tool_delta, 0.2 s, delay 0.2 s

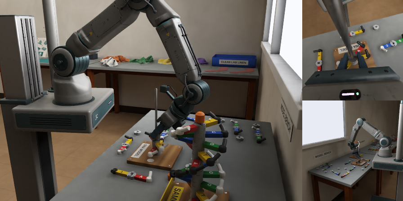R 16 382 892, -56 76 33, 51 0 86, 29. Base. Camera 1253, 0 28 96, 100 1 0

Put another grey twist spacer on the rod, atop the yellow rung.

R493500508500499500471
